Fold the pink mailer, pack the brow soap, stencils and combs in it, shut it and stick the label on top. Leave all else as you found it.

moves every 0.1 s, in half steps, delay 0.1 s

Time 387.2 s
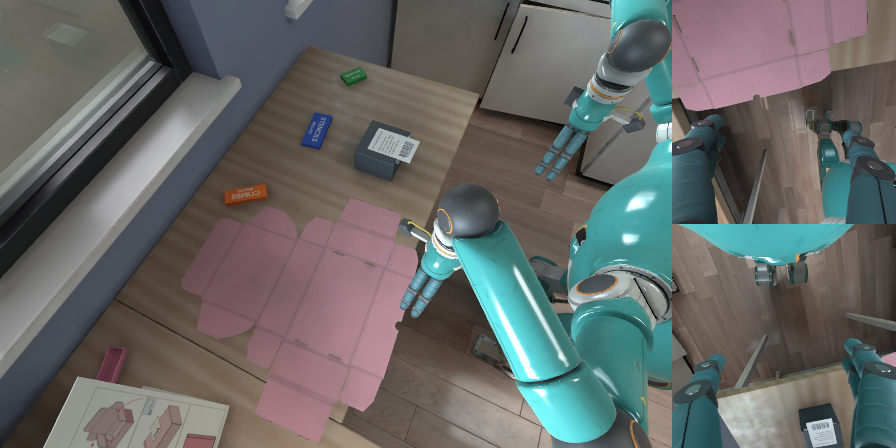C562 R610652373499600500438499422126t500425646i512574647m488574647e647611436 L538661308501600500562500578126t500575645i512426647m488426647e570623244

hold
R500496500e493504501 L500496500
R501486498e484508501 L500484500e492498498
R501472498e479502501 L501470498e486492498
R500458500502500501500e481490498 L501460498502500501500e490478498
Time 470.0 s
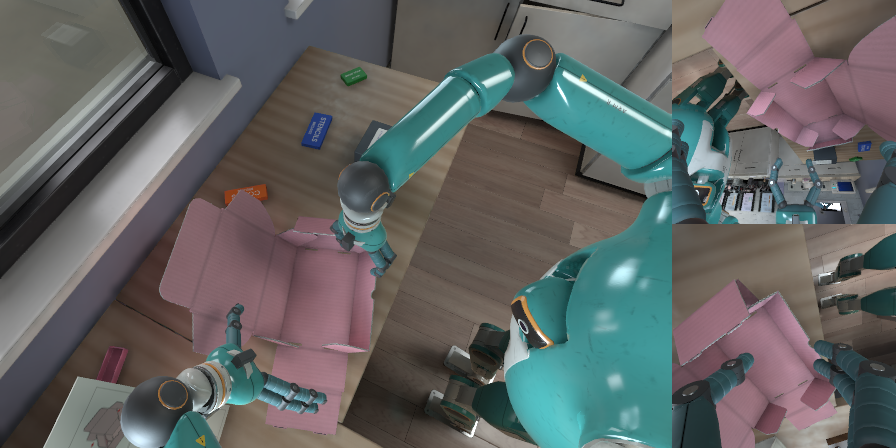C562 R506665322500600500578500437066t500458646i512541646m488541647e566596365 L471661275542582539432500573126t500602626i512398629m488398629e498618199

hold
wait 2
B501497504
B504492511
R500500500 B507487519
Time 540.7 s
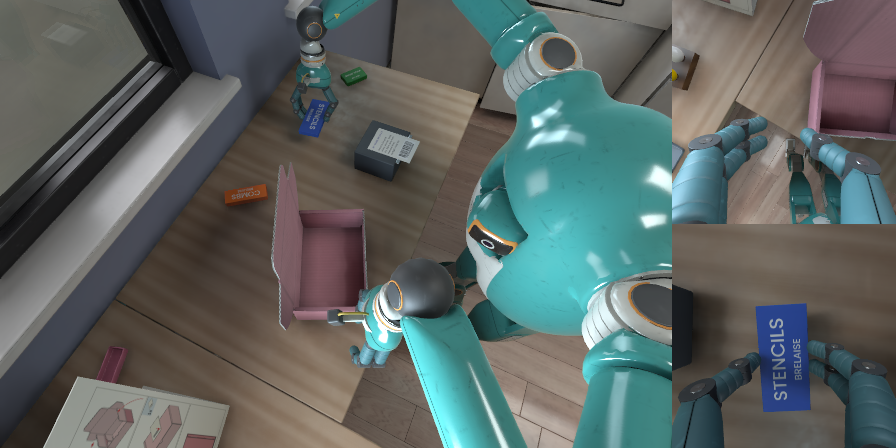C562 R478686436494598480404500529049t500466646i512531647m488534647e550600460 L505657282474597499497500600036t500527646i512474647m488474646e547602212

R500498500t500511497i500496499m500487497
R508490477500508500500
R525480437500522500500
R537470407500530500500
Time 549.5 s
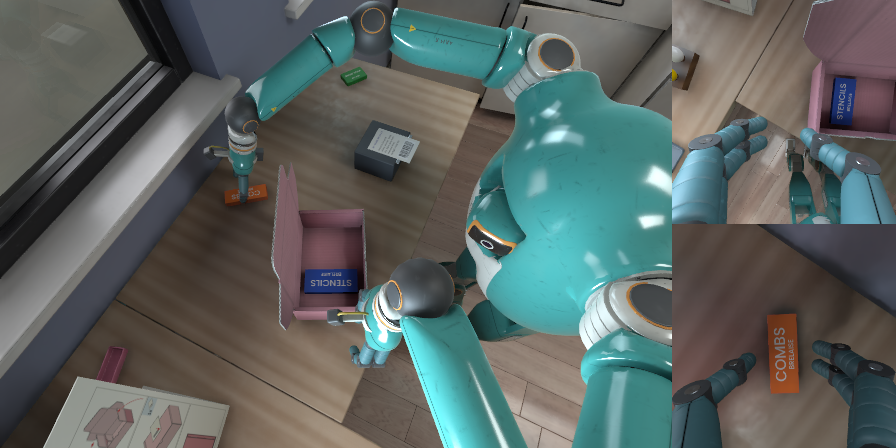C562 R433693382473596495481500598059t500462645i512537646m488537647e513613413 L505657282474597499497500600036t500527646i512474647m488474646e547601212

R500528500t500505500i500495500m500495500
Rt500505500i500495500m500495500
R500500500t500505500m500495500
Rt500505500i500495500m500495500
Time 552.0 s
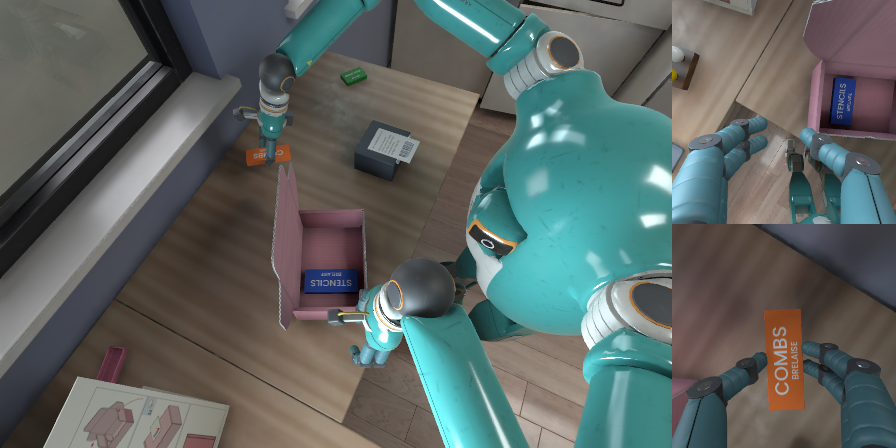C562 R456677400472596496486500599035t500474645i512527646m488526646e533590439 L505657282474597499497500600036t500527646i512474647m488474646e547601212

R607476502499504497500e564462548
R603480473499504497500e547466527
R596484450501506498500
R585488432501506498500
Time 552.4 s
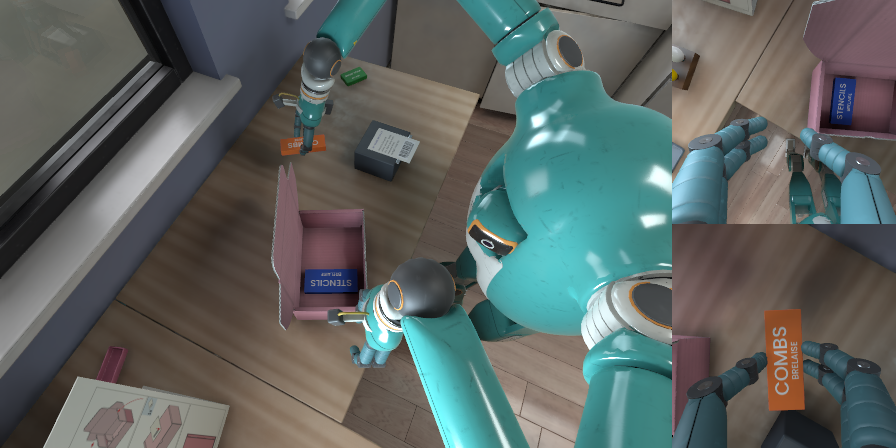C562 R478672397472596497489500599035t500474645i512527646m488526646e543582446 L505657282474597499497500600036t500527646i512474647m488474646e547601212

R577488421501504498500
R562492410501504498500
R547496400501506498500e461472429
R521504395499506497500e452474409
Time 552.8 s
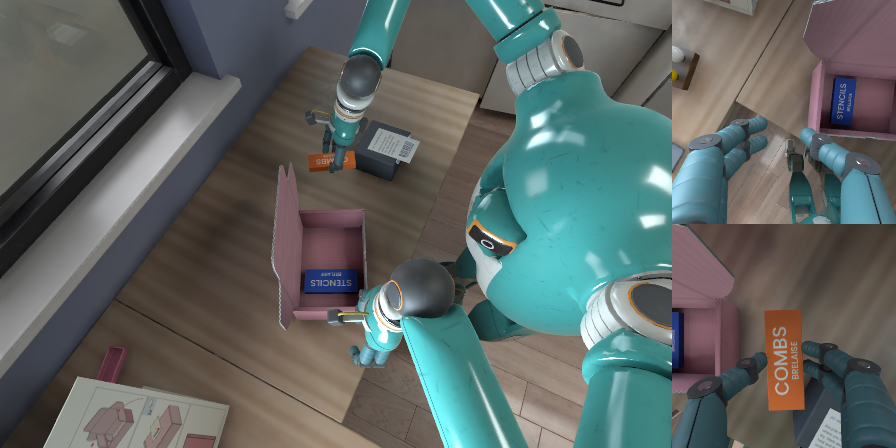C562 R493670379472596499493499600035t500474645i512527646m488526646e539576435 L505657282474597499497500600036t500527646i512474647m488474646e547601212

R501508390498504499500
R488510388500504500500
R486508389500504500500
R485508391498504499500e464510397
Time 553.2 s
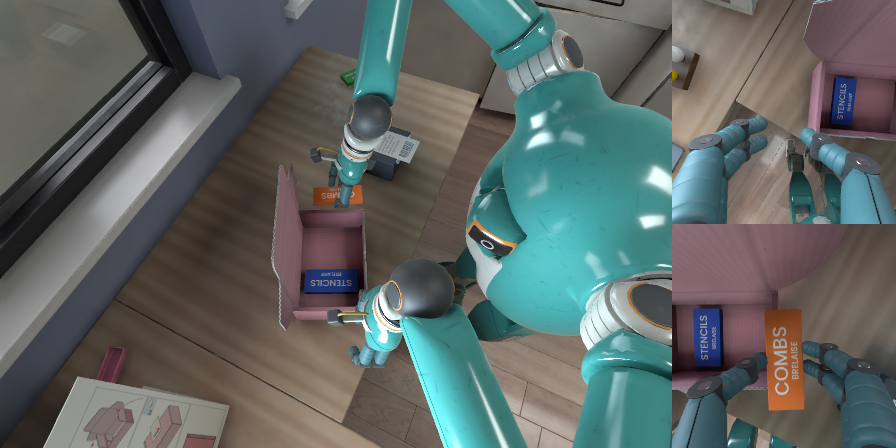C562 R493671355472596500497499600035t500474645i512527646m488526646e528575413 L505657282474597499497500600036t500527646i512474647m488474646e547601212

R486508398498504499500e474510404
R492506437e486508440
R498502477e496504480
hold
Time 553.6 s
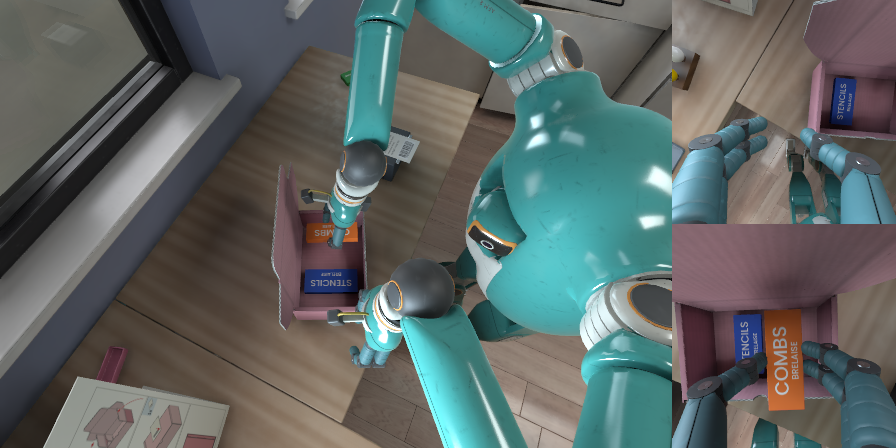C562 R491673338473596500499500600035t500474645i512527646m488526646e524577399 L505657282474596499497500600036t500527646i512474647m488474646e547601212

hold
hold
hold
R490540502
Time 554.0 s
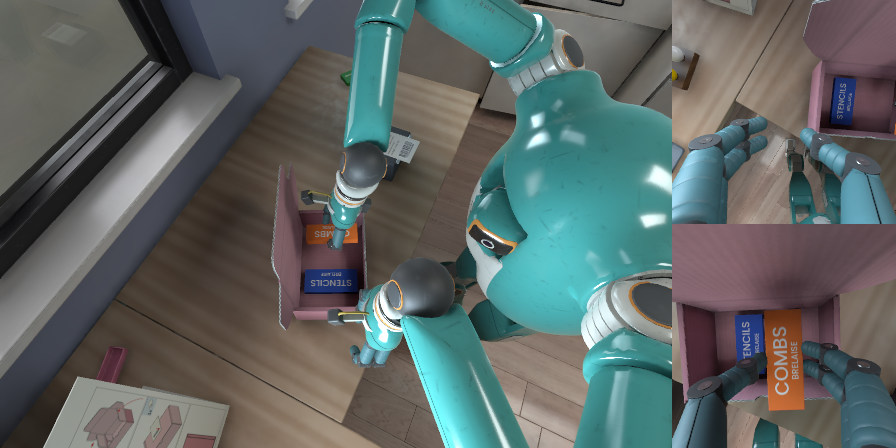C562 R491673338473596500499500600035t500474645i512527646m488526646e524577400 L505657282474597499497500600036t500527646i512474647m488474646e547601212

R483582503
R488602501
R496594500t500507499i500494499m500494499
R502570501t500502500i500498500m500498500
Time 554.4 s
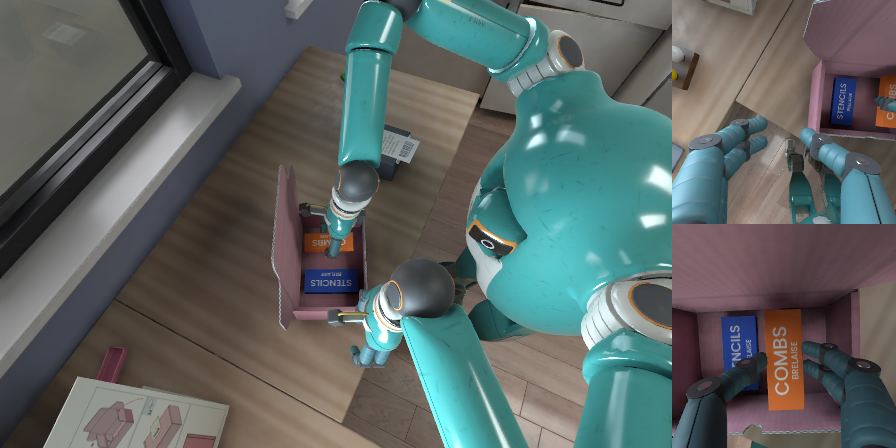C562 R488689339473596500499500600035t500474645i512527646m488526646e518588395 L505657282474597499497500600036t500527646i512474647m488474646e547601212

R502544501t500499500i500501500m500501500e491522482
R500520500t500498500i500502500m500502500e497506488
R500506500t500497500i500504500m500504500e499502497
Rt500496500i500504500m500504500
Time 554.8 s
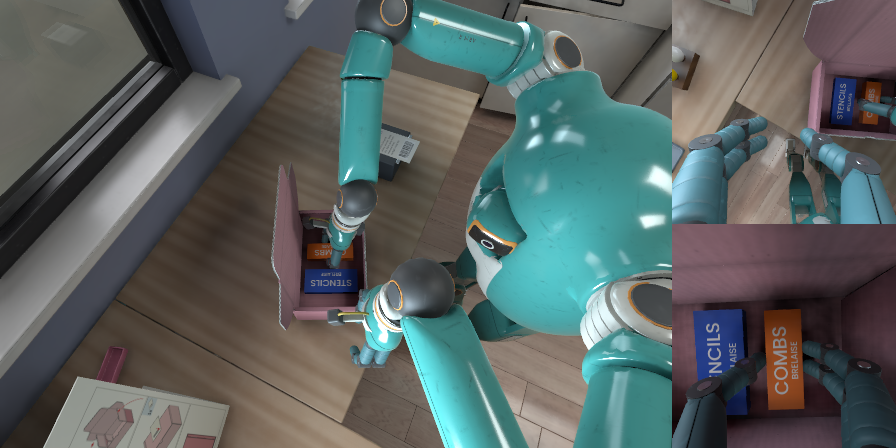C562 R488698339473596500499500600039t500472646i512528646m488528647e516591393 L505657282474597499497500600036t500527646i512474647m488474646e547601212

Ri500503500
Rt500497500
hold
hold
hold
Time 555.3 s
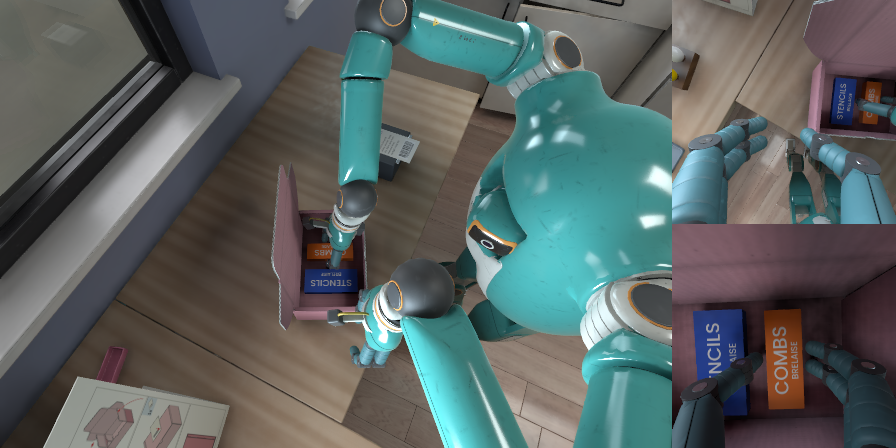C562 R488698339473596500499500600047t500468646i512531646m488531647e516591393 L505657282474597499497500600036t500527646i512474647m488474646e547601212

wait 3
R500494500
R500468500
R500438500
R500422500
R501422498
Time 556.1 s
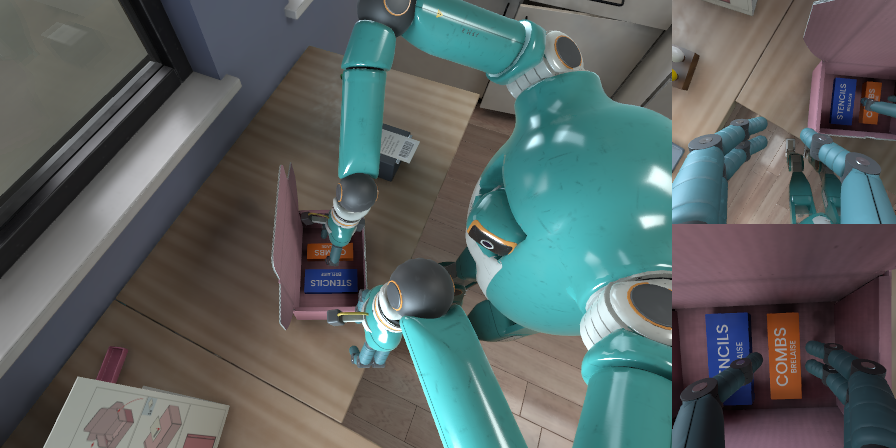C562 R488689339472596500499500600047t500468646i512531646m488531647e519585397 L505657282474597499497500600036t500527646i512474647m488474646e547601212

R507424499
R513432501e525458514
R511456501
hold
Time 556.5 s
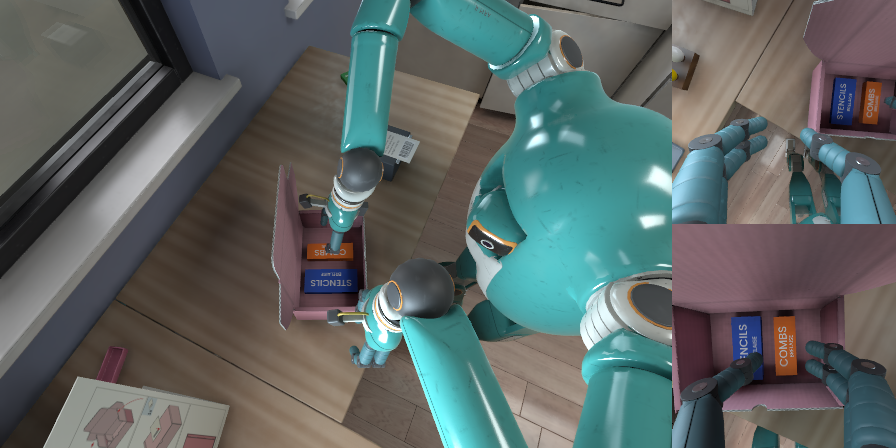C562 R490673339472596500499500600047t500468646i512531646m488531647e524577400 L505657282474597499497500600036t500527646i512474647m488474646e547601212

hold
hold
R503498546500496500500t500496500i500504500m500504500
R509496590500492500500t500490500i500509500m500509500
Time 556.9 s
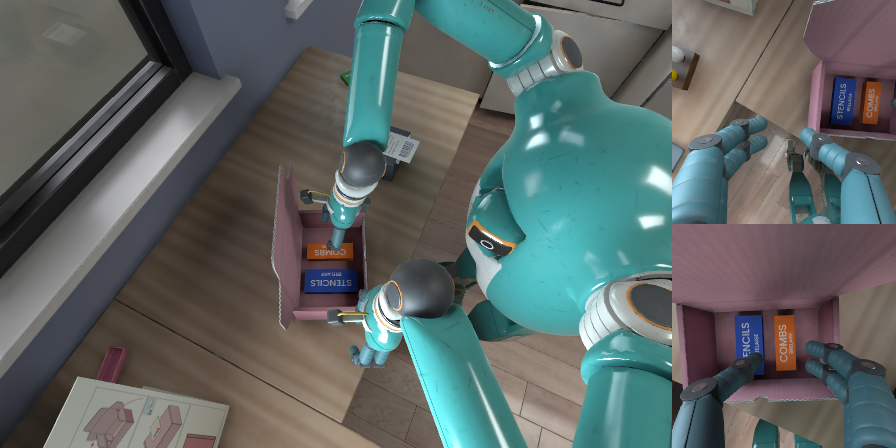C562 R490673339473596500499500600047t500468646i512531646m488531647e524577400 L505657282474597499497500600036t500527646i512474647m488474646e547601212

R510494611501490498500i500509500m500509500
R511496609501488498500e537496599
R512496607501488498500
R512496607501490498500
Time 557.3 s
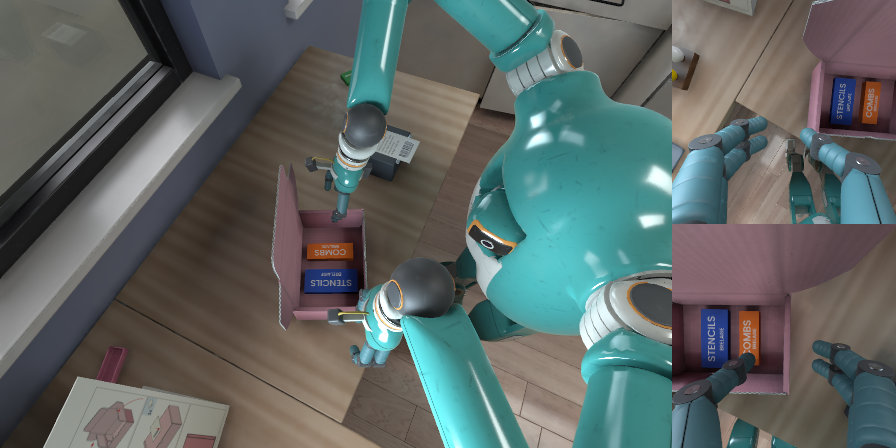C562 R493671363473596498491500600064t500459646i512540646m488540647e533576426 L505657282474596499497500600036t500527646i512474647m488474646e548601212

R512502607501490498500
R509500608501490498500e562518593
R508502605501490498500e569530589
R508504605501488498500e570544590
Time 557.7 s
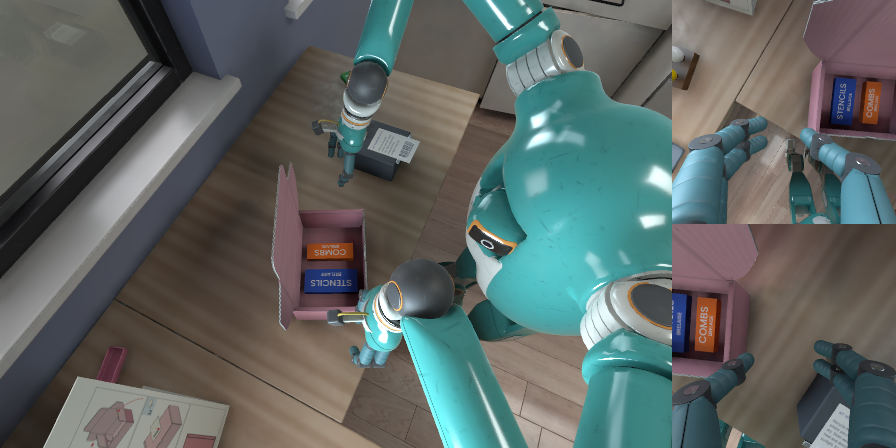C562 R495671386475597496483500599065t500458646i512541646m488540647e546581447 L505657282474597499497500600036t500527646i512474647m488474646e547601212

R509506608503488499500
R509508608502490501500
R509508608501490498500
R509508608501488498500
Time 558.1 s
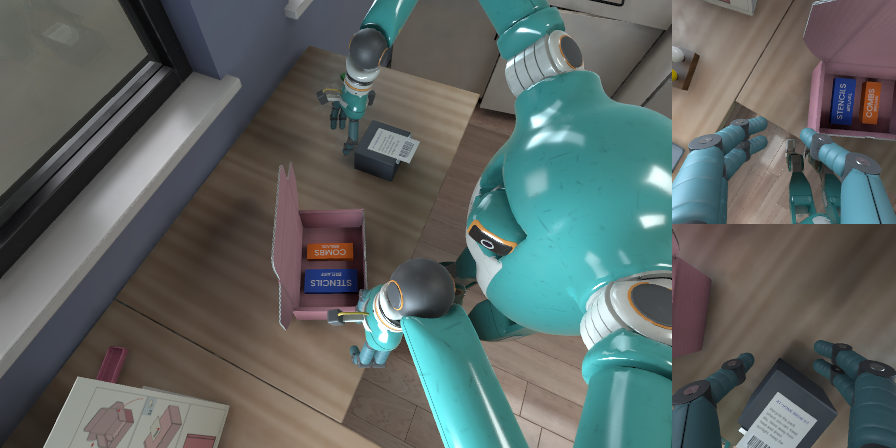C562 R498673409476597494475500597065t500458646i512541646m488540647e564590463 L505657282474597499497500600036t500527646i512474647m488474646e547601212

R508508605501488498500
R507508607503490499500
R509506608503490499500
R509506608503488499500
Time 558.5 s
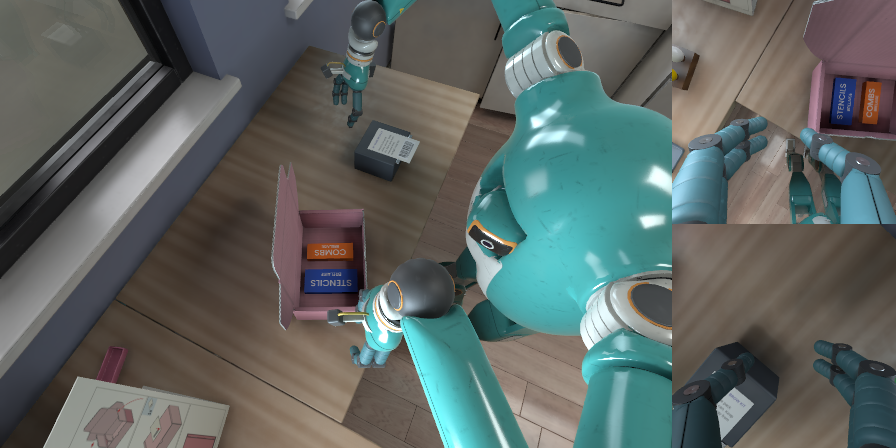C562 R500674433478597493467500594065t500458646i512541646m488540647e579598470 L505657282474597499497500600036t500527646i512474647m488474646e547601212

R507508607500488500500
R508508605500488500500
R510506606503490499500
R509506608503490499500
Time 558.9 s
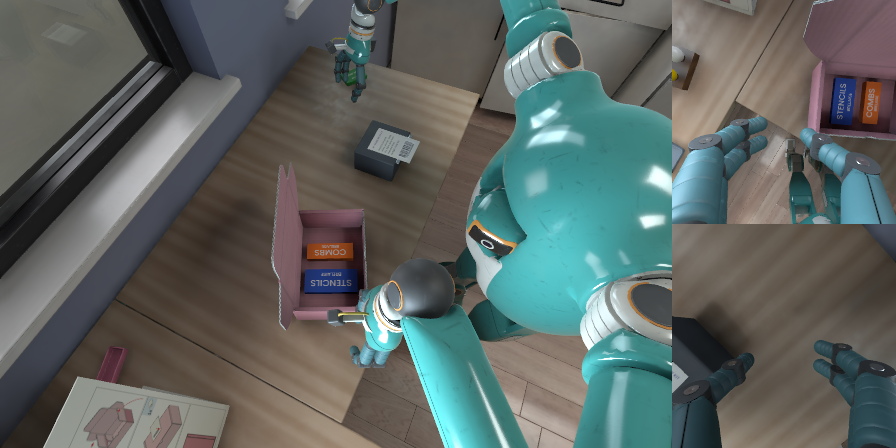C562 R503676456479597491459500591065t500458646i512541646m488540647e587601472 L505657282474597499497500600036t500527646i512474647m488474646e547601212

R507508607501488498500
R507508607501488498500
R509508608503488499500
R509508599503490499500
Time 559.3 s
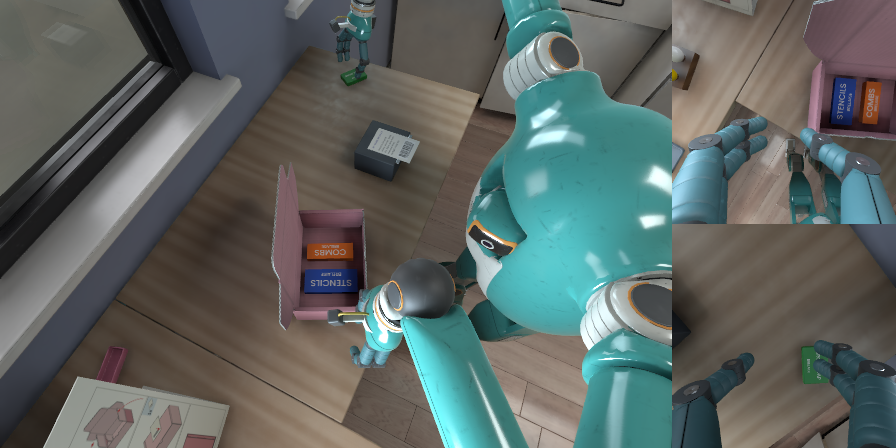C562 R505678479481598489452501588065t500458646i512541646m488540647e586601472 L505657282474597499497500600036t500527646i512474647m488474646e547601212

R504504562503494499500
R501502522
hold
hold
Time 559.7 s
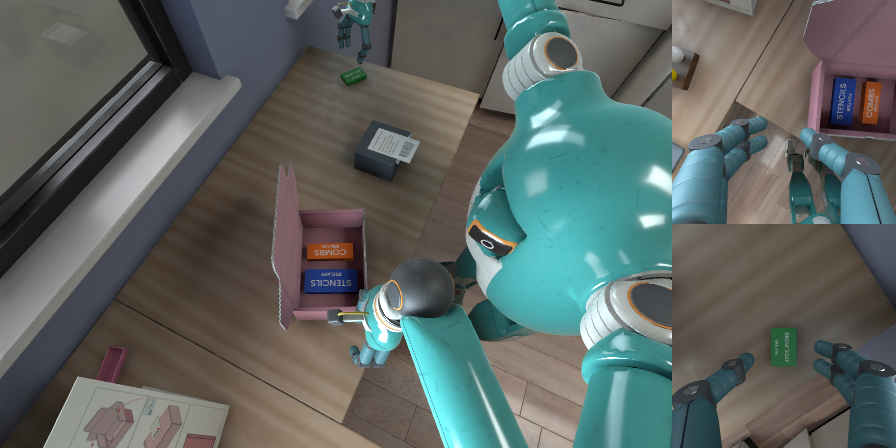C562 R506679490482598489448500586065t500458646i512541646m488541647e584601472 L505657282474597499497500600036t500527646i512474647m488474646e547601212

R500530500500504500500i500501500m500501500
R502562501500508500500
R504572502500510500500
R502562501t500504500i500496500m500496500
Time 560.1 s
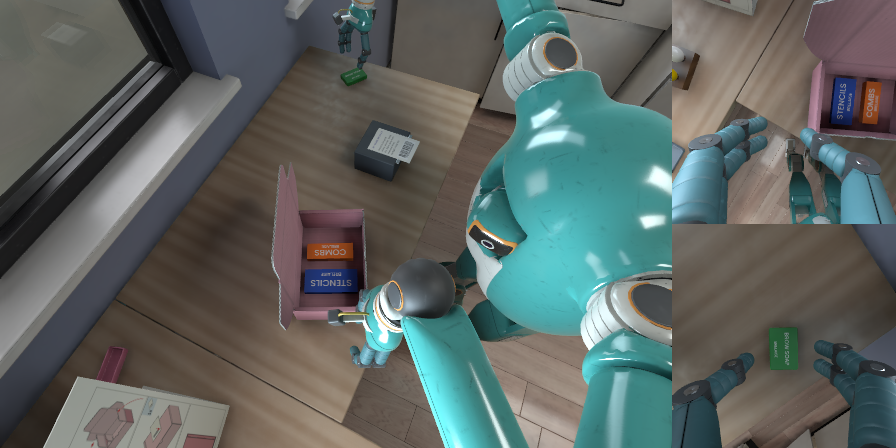C562 R506687490482598490452500588066t500458646i512541646m488541647e581602471 L505657282474597499497500600036t500527646i512474647m488474646e547601212

R502556501500504500500t500505500i500495500m500495500
R500548500i500495500m500495500e482512500
R500528500t500505500i500495500m500495500
Rt500505500i500495500m500495500
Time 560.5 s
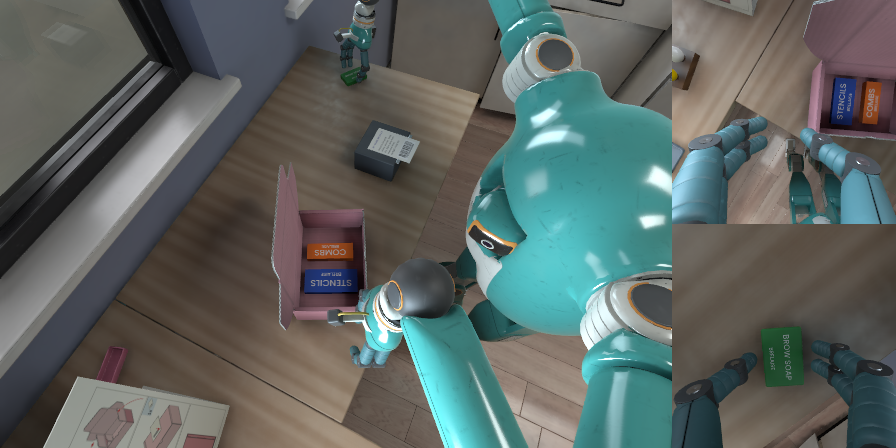C562 R507698490482598491454500589057t500462646i512537646m488537647e577604471 L505657282474597499497500600036t500527646i512474647m488474646e547602212

Rt500505500i500495500m500495500
Rt500505500i500495500m500495500
Rt500505500i500495500m500495500
Rt500506500i500495500m500495500
